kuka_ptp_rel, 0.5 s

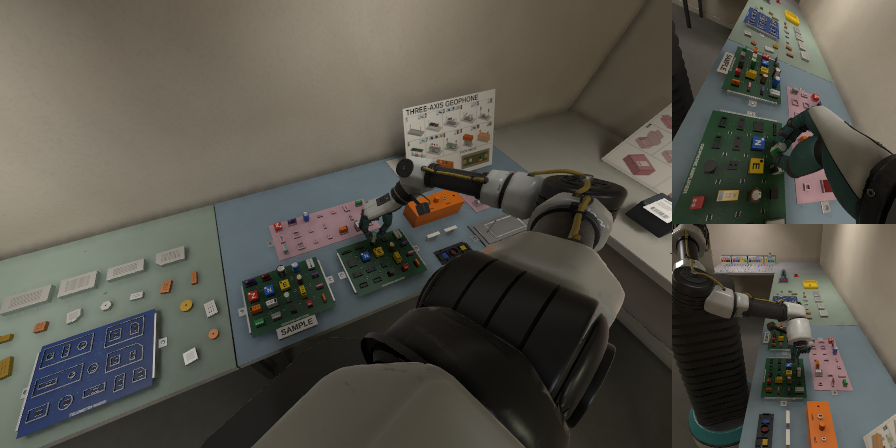R joints -20 74 95 113 -54 -61, 319 -444 103, -11 13 -99, 66 75 3, 11, tips 15 32 124, 23 59 125, 7 57 125, -10 43 56, -22 42 51. Torso joints 445. Base. Head -41 52. Camera 47 -56 737, 47 -41 -79, -66 -75 0

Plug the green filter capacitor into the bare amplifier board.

PTP_REL {A1 0.47, A2 -7.58, A3 -3.03, A4 -5.71, A5 -13.66, A6 -17.04}
GRIP(0.0)
